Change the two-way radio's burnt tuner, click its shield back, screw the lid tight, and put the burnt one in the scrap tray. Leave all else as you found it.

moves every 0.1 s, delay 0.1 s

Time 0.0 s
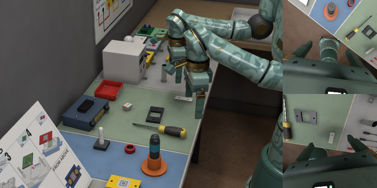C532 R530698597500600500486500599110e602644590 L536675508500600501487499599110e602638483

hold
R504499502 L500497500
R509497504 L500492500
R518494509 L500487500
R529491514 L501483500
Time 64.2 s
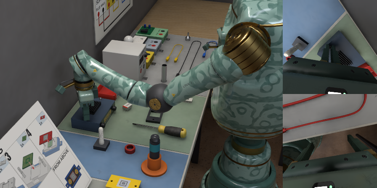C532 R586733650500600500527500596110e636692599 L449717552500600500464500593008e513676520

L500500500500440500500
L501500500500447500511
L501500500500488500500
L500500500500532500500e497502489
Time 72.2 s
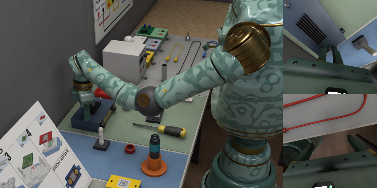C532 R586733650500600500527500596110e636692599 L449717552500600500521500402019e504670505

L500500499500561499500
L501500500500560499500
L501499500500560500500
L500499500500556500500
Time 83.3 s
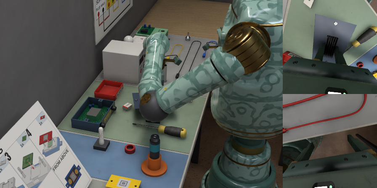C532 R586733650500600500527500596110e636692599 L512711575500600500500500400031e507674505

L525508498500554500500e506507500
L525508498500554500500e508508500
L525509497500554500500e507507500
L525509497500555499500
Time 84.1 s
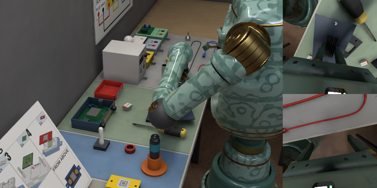C532 R586734650500600500527500596110e636692599 L532719573500600500400500498031e514681505

L510514498500522499500
L505512499500512500500
L501508499
L501504500500501500500
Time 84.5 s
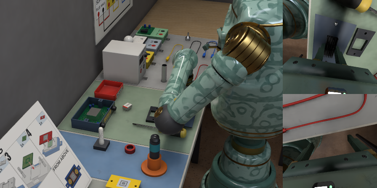C532 R586733650500600500527500596110e636692599 L536725573500600500404500527031e518685504

L500501500
hold
hold
Le496497500
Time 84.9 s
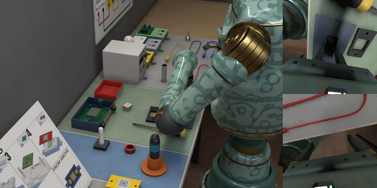C532 R586734650500600500527500596110e636692599 L536725573500600500404500527031e519686504

Le484487502
Le474477504
Le472472505
L500499501e474471507
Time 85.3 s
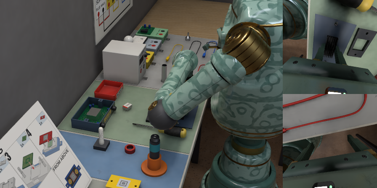C532 R586733650500600500527500596110e636692599 L536725573500600500404500527031e513681504

Le476470509
Le482476508
hold
hold
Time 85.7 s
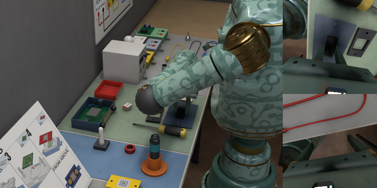C532 R586734650500600500527500596110e636692599 L536725573500600500404500527031e504670508

R502497505 L500499499500500500513
R504494513
R506490524 L500497500
R509487533 L500494501
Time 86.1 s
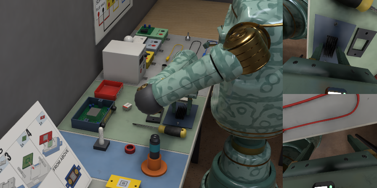C532 R587732652500600500527500596110e637692602 L536725573500600500404500527044e503669508

R511485537e509497540 L500487501
R510485536e509495538 L500480500
R508488528 L500474500
R505492518 L500473500
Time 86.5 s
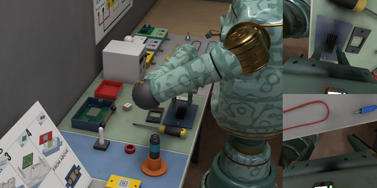C532 R592726668500600500527501596110e640691617 L536719573500600500404500527044e501666509

R503496508 L501479500
L500486499
R500500500 L500492499500501500500
L500497500
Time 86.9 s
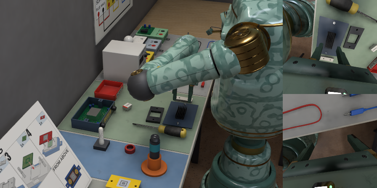C532 R593725671500600500527501596110e641690622 L536711573500600500404500527044e498659511

hold
hold
B500501500
B500507500
B499518500
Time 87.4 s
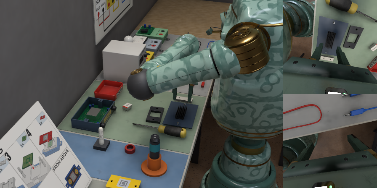C532 R592725671500600500527500596110e641691622 L536711573500600500404500528044e498658511

B498531499
B497541499
B497548499
B497550500
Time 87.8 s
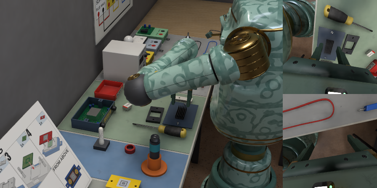C532 R590725660500600500527501596110e638691610 L534711562500600500404500528044e495658500

B497548500
B497542499
B498532499
B499520500
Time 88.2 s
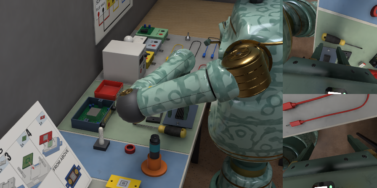C532 R586725640500600500527500596110e634691591 L529711542500600500404500528044e491658481

hold
hold
hold
hold
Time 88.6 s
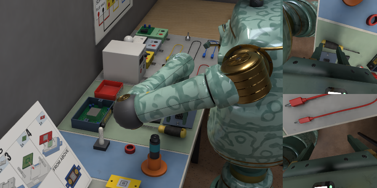C532 R585725636500600500527500596110e633691586 L528711537500600500404500528044e490658476

hold
L499500500500496500540
L497500502501492499540
L494499502502485498540
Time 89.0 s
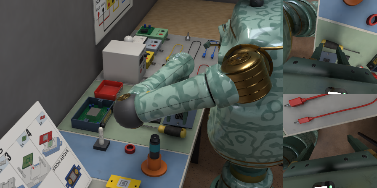C532 R585725636500600500527500596110e633691586 L528711538500600500403500526056e490658476

L491499502503478498513
L488500503503472497500
L487500505503469496500
L486500505503467496500
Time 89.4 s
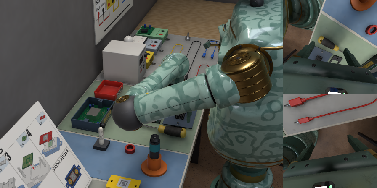C532 R585725636500600500527500596110e633691586 L525711539503600504400503497097e489658472

L486499505503467497500e500503489
L486499504504468497500
L486500504504468497500
L486500504503467496500
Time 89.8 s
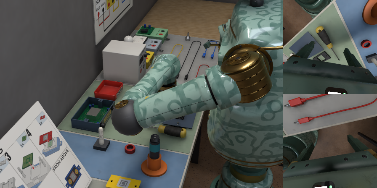C532 R585725636500600500527500596110e633690586 L519711541505599510413509451097e489659468

L486500505503467495500
L486499505503468494500
L486499504503468493500
L486500504502468492500
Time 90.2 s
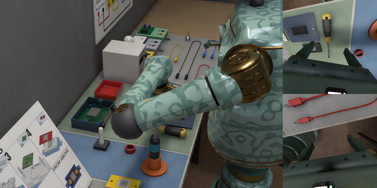C532 R585725636500600500527500596110e633691586 L513711543506598517446517417097e489659464

L487500505502468492500e502505493
L487499505502468492500e503505493
L487499504502469492500
L486499504502469491500
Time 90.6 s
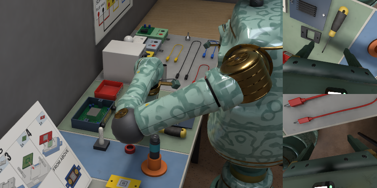C532 R585725636500600500527500596110e633691586 L507710545508597523492524403097e489661461

L486500504502469490500
L486499505501469489500
L487499505501470489500
L487499505501470488500
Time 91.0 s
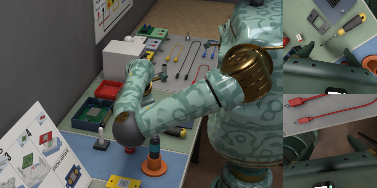C532 R585725636500600500527500596110e633690586 L501710547510595529539523411097e490661459

L487500504501470488500
L486499504501469488500
L486499504501469488500
L486499504501470487500
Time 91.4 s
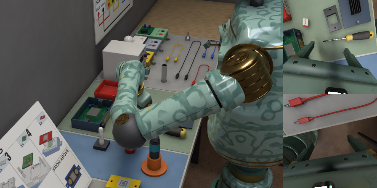C532 R585725636500600500527500596110e633690586 L495710549513593535577513437097e490661457

L486499505500470487500
L486499505500471486500
L487499505500471485500
L487499504500471485500
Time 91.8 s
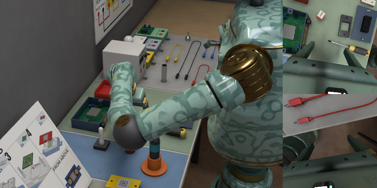C532 R585725636500600500527500596110e633690586 L489710551514590541597495476097e490662457

R499499499500500500460 L487499504499471484500
R495498497500498500460 L487499504499472484500
R489496494500496500460 L486499504500472484500
R480493489500493500482 L486499504500472484500
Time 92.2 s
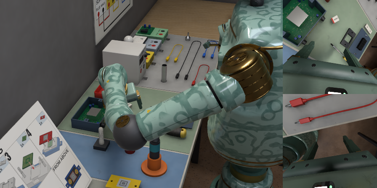C532 R584724635500600500526500596070e633690586 L484710553517587546594472518097e490662457

R469490484500489500500 L486499504499471483500
R460487480500486500500 L486499505499472483500
R456486478500485500500 L486499505499472483500
R454486476500484501500 L486499505499473482500
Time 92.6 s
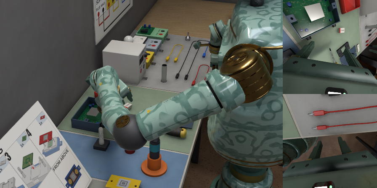C532 R572721629500600500512500599052e631690595 L478709555517584552570452554097e490662457

R453486475499484501500 L486499504499473481500
R453489475499484501500e463496544 L487499504499473480500
R453492476499484500500e456497538 L487500504499474480500
R452495476500484501500e451500527 L486500505499475480500
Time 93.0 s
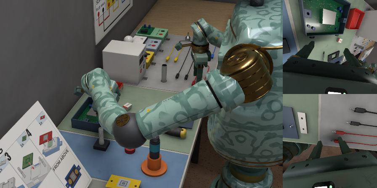C532 R553715619500600500489500599052e619688614 L472709557519580557528440575097e490662459

R451497475500484501500 L486500504499475480500
R451499474499483501500 L487501504498475479500
R451499474499483501500 L487501504498475478500
R451499475499483501500 L486501504498476478500
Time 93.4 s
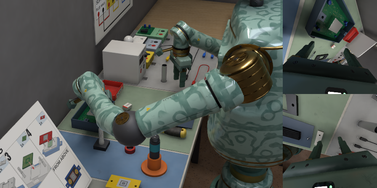C532 R533715609501600501467499594052e598688623 L466710559520576562481441578097e490662461

R451499475499484501500 L486501504497477478500
R450498474499484501500 L487500504497477477500
R450498473499483501500 L487500504497477477500
R450499473499483501500 L487501504498477477500
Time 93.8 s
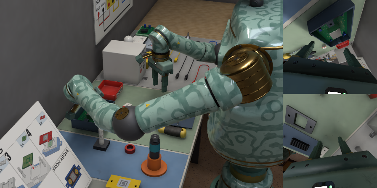C532 R513715599501600500445500584052e576688621 L460710561523571566438458566097e490661466

R450499474500484501500 L487501504498478477500
R450499474500484501500e456492473 L488500504498480479500
R450499473499483501500e458489471 L489500504498482482500
R451499473499483501500 L492500503498487487500
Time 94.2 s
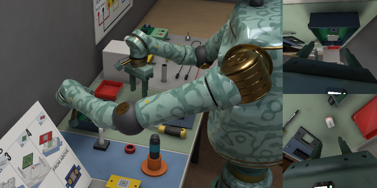C532 R492715588501600501427500569052e556685611 L455711563524566571411486543097e490660471

R451498473500483501500 L495500501499491492500
R450498473500483502500e462484453
R450498474500483502500e465481446 L500500499500499499500
R455499475500485501500
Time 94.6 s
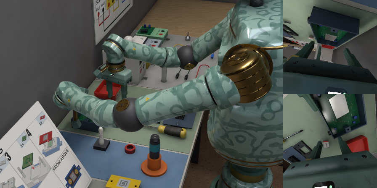C532 R472714578501600500413501549052e539679595 L452711564523564573404500530097e490660473

R462500478500487501500
R472500484500490501500
R483499489499493501500
R492499493
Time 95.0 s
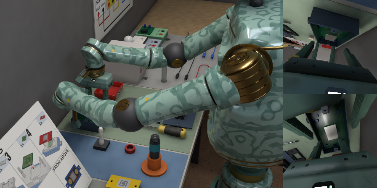C532 R456715569501600501405501533052e527667579 L452711564523564573405500530097e490660473

R497499497
hold
hold
hold
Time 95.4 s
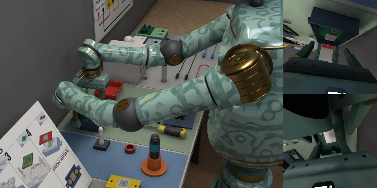C532 R454714568500600500405500530052e525665577 L452711564523564573405500530097e490660473

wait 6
L501499500
R501499500
L501499500
hold
hold
R499502498 L501503500
R499505496500499500500 L502507500
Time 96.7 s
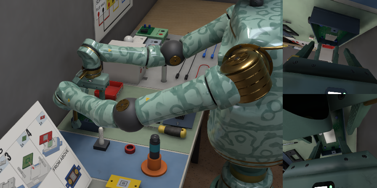C532 R454714568500600500405500530052e525665577 L452711564523564573405500530097e490660473

R499510496 L502511500
R499514497 L501512499
R500516498 L501512499
R500516499 L501511500
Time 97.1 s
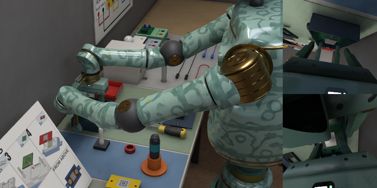C532 R453719566500600500404500529052e525664575 L453715564523564573405500530097e491661475

R501513500 L501508500
R500509500 L501509499
R500505500
R499502500 L500509499498500501500
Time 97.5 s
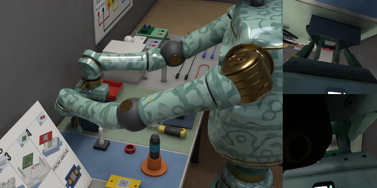C532 R453724566500600500404500529052e525664574 L453716564523563574405500530097e492662477

hold
R499500501500500500460 L501509499
R499500500500500500460
R500500500500500500461
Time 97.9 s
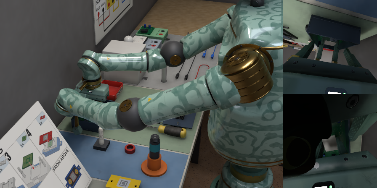C532 R453724566500600500404500529038e525664574 L453716564523563574405499530097e492662477

hold
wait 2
L501510498
L501512498
R500499500
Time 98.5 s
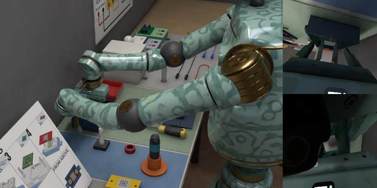C532 R453724566500600500404500529038e525664574 L453716564522563574405499530097e492662476

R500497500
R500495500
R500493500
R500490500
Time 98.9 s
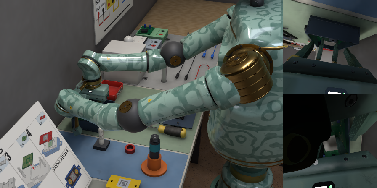C532 R453724566500600500404500529038e525664574 L452716564523562575405498530098e492662476

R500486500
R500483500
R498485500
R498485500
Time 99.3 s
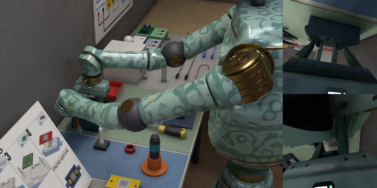C532 R454720566499600500404500529039e525665574 L453716564522562575405498530097e492662477

R499487500e499499506
R499493501
R499498501
hold
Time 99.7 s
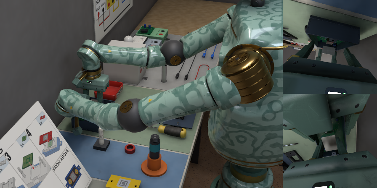C532 R453714566500600500404500529038e525664576 L453716564522562575405498530097e492663476

hold
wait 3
R498502501
R497502501
hold
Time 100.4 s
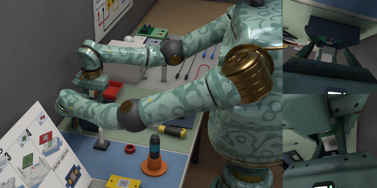C532 R453715566500600500404500529038e525664576 L453716564522562575405498530097e492663476

hold
hold
R503498504
R508495508
R515490515
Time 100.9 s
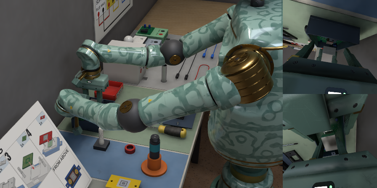C532 R453714567500600500404500529038e525664577 L453716564522562575405498530097e492663476

R523487521
R530487527e521522535
R536489531
R539493533
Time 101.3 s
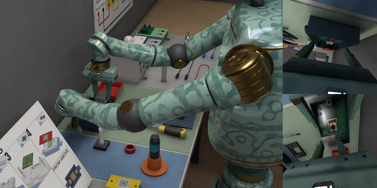C532 R463709575499600500404499529038e532673588 L453716564523562575405498530097e492662477

R539499533500499499500
R538506533
R536512531
R533521529
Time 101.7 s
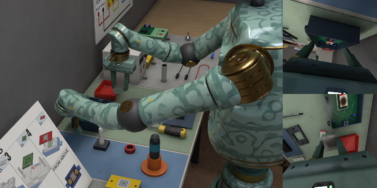C532 R479708588498600500404498528038e545680605 L453716564523562575405498530097e492662477

R529528526
R523531521e530517502
R516531516
R509526509
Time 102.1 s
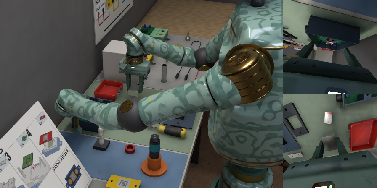C532 R492718599499600500404499528038e559688610 L453716564522562575405498530097e492662477

R504519504
R501511502
R500506501500499499500
hold
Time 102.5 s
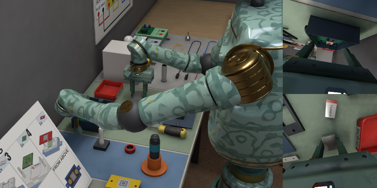C532 R495726601499600500404499528038e564692606 L453716564522562575405498530097e492662477

hold
hold
R499501501500500500500
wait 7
R499501500500500500513
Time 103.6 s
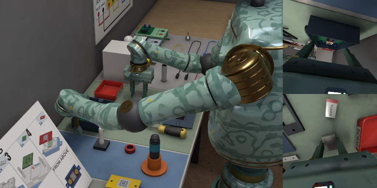C532 R495726601500600500404500527038e564692606 L453716564522562575405498530097e492662477

hold
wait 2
R499500501
R499498501
R498495500
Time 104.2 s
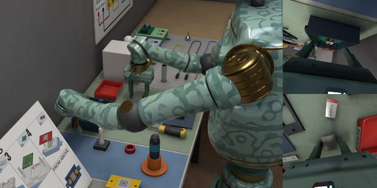C532 R495726601500600500404500527051e564692606 L453716564522562575405498530097e492662477

R495489497
R490483493
R482478487
R475478480500501500485
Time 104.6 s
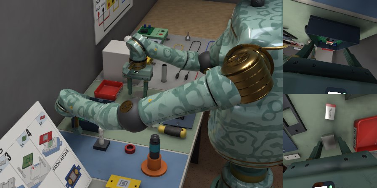C532 R494723600499600500404499527051e561689608 L453716564522563575405498530097e492662477

R467482474
R462487469
R459493467
R458497466500500500500e464483461
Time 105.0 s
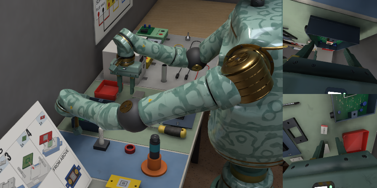C532 R480714590500600500404500528036e547683603 L453716564522563575405498530097e492662477

R457500466e466479458
R458501466e468475456
R462501469500501501500e472473459
R468501473
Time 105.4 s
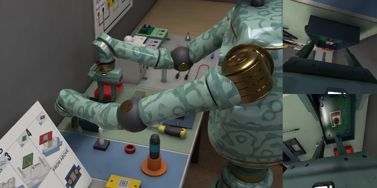C532 R463713575501600500404500528036e533674586 L453716564522563575405498530097e492662477

R477501481
R485501488
hold
R497502499
